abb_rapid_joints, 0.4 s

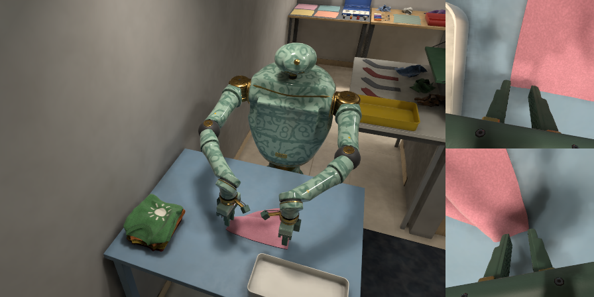R joints 90 11 -91 53 117 -100 -8, 609 -105 54, -4 0 -100, 99 -16 -4, 24. L joints 91 12 -94 51 118 -98 -19, 616 124 49, -5 0 -100, -100 -4 5, 27. Torso joints 283. Base. Camera 1433 199 1072, -74 -29 -60, -36 93 -2
T_ROB_R: MoveAbsJ [89.7,11.5,-91.1,53.2,116.6,-100.4,-7.6], vmax, fine, tool0;
T_ROB_R: g_MoveTo 24.4;
T_ROB_L: MoveAbsJ [90.5,12.2,-93.9,50.6,118.5,-98.5,-19.1], vmax, fine, tool0;
T_ROB_L: g_MoveTo 27.1;
Set_torso [282.7];
Set_base [0.0,0.0,0.0];

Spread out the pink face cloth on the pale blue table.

T_ROB_R: MoveAbsJ [87.6,8.8,-90.8,47.2,115.1,-99.0,-10.0], vmax, fine, tool0;
T_ROB_L: MoveAbsJ [88.4,10.2,-93.6,45.5,117.3,-97.2,-21.1], vmax, fine, tool0;
Set_base [0.0,0.2,0.0];
